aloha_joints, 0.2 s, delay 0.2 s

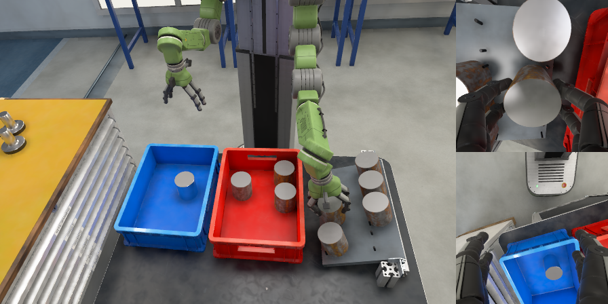R joints -3 -58 90 87 105 165 18, 346 -178 1007, 0 0 -100, 0 100 0, 126, tips 18 -74 147, 18 74 147, -18 74 147, -18 -74 147. L joints 19 14 41 41 125 116 -132, 540 433 873, -8 27 -96, 27 -92 -28, 58, tips 20 37 146, 18 -37 146, -18 -37 146, -18 38 147. Torso joints 773. Base. Camera 1189 454 1798, -60 -34 -73, -40 91 -10
[0.334, 0.236, 0.712, 0.715, 2.183, 2.019, -2.311, 0.46, 0.020, 0.037, 0.146, 0.018, -0.037, 0.146, -0.018, -0.037, 0.146, -0.018, 0.038, 0.147, -0.061, -1.020, 1.569, 1.517, 1.831, 2.878, 0.320, 1.00, 0.018, -0.074, 0.147, 0.018, 0.074, 0.147, -0.018, 0.074, 0.147, -0.018, -0.074, 0.147, 0.773, 0.000, 0.000, 0.000]

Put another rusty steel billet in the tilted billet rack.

[0.329, 0.241, 0.707, 0.717, 2.176, 2.010, -2.303, 0.34, 0.018, 0.000, 0.134, 0.018, 0.013, 0.124, -0.018, 0.014, 0.124, -0.018, -0.013, 0.125, -0.058, -1.021, 1.561, 1.526, 1.834, 2.875, 0.320, 1.00, 0.018, -0.074, 0.147, 0.018, 0.074, 0.147, -0.018, 0.074, 0.147, -0.018, -0.074, 0.147, 0.774, 0.000, 0.000, 0.000]
